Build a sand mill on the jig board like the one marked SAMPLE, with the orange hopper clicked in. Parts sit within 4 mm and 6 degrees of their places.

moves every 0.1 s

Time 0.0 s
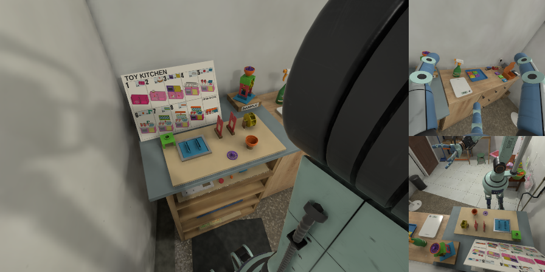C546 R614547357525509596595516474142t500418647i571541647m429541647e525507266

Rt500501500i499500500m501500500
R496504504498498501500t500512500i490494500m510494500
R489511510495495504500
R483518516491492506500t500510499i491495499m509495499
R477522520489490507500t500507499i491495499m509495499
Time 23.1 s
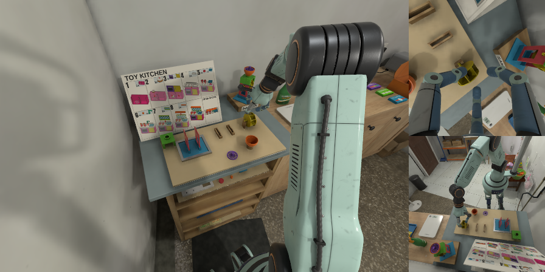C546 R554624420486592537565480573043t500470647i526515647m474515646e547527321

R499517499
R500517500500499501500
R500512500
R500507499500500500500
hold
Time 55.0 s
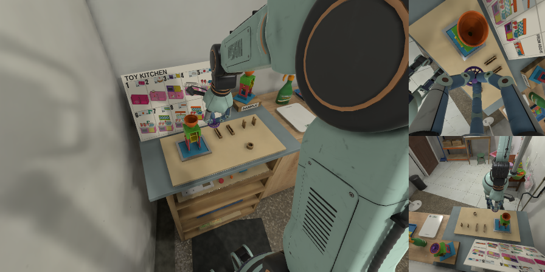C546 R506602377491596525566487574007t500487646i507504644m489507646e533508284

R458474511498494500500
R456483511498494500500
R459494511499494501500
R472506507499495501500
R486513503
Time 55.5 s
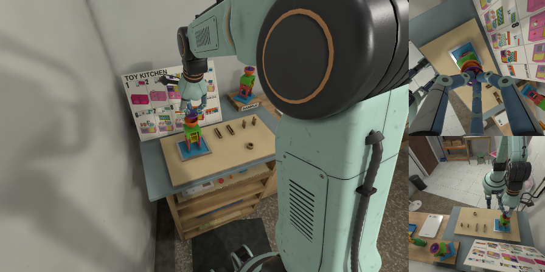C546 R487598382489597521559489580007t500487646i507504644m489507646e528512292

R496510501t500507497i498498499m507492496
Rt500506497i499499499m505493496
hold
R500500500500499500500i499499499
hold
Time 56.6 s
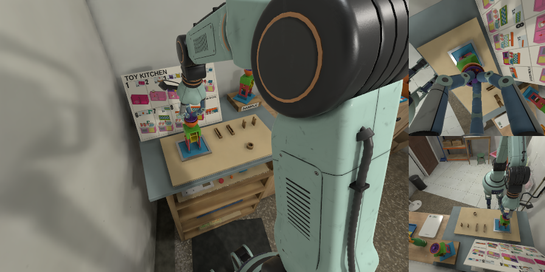C546 R486601382489597521558489581008t500487646i508504644m488507646e527513294

R500505500
R500505500
R500505500
R500504500
R500503500
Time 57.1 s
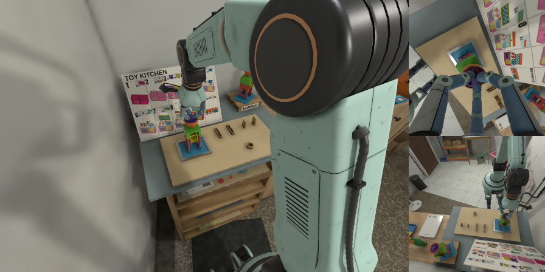C546 R486604382489597521558489581008t500487646i508504644m488507646e526513295

R500502500
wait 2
Rt500505498i499499500m504494498
Rt500502499i500499500m501498499
Rt500499500i501501500m499501500
Rt500497500i503502500m497501500
Rt500497500m497501500
hold
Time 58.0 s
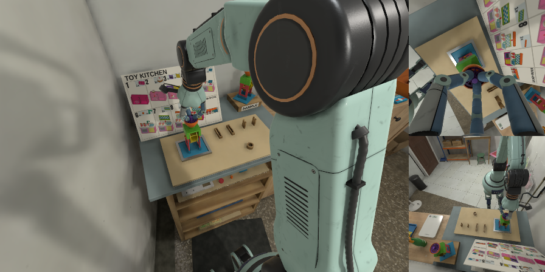C546 R486604382489597521558489581013t500484646i510506644m486508646e526513295

Ri503502501
Rt500499500i504502501
Rt500499500i504502501
Ri503502501
Ri502501501
Rt500499500
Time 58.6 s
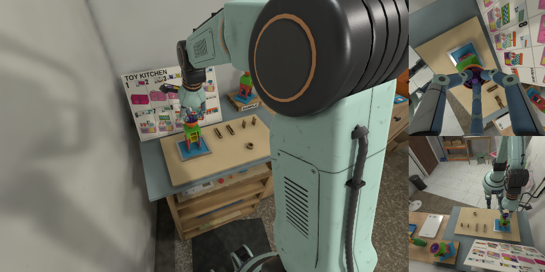C546 R486604382489597521558489581019t500482646i515509646m485509646e526513295

hold
R500499500t500493500i506503500m494503500
R501490500t500482500i516509500m484509500
R501479498t500480500i519511500m481511500
R504469491502500501500
R508463483505500502500
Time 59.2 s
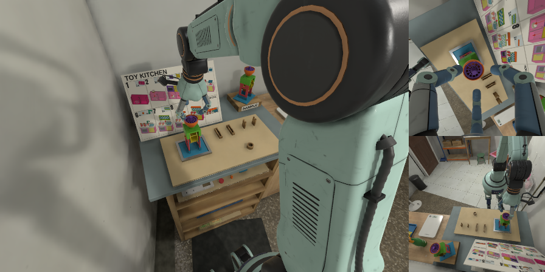C546 R487596380488597522558488581059t500462646i532518646m468518646e528511290

R512462476506500502500t500498500
R513465473505500502500
R510473477503500502500
R507483484502500501500
R504492492
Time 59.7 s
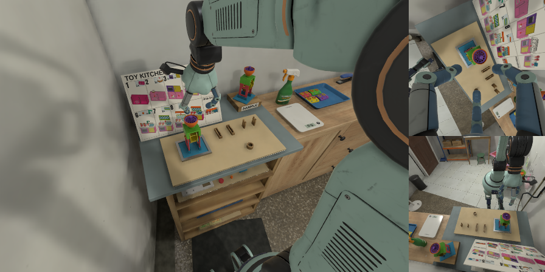C546 R493580369485594531559483579065t500460646i535520646m465520646e536505272

R501498498
hold
hold
hold
hold
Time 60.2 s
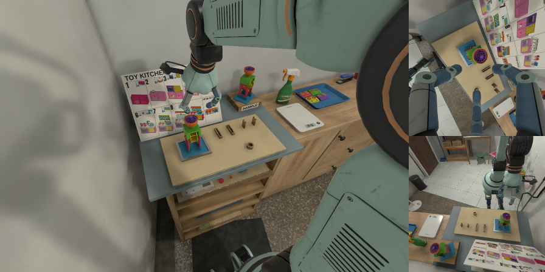C546 R493579368485594531559483579065t500460646i535520646m465520646e537505271

hold
hold
hold
hold
hold
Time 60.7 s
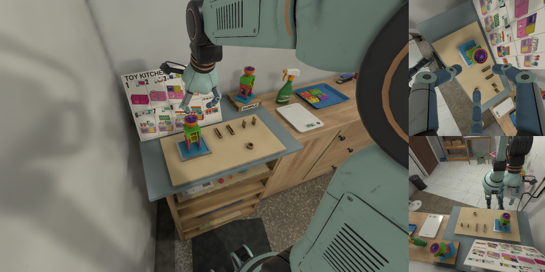C546 R493579368485594531559483579065t500460646i535520646m465520646e537505271

done
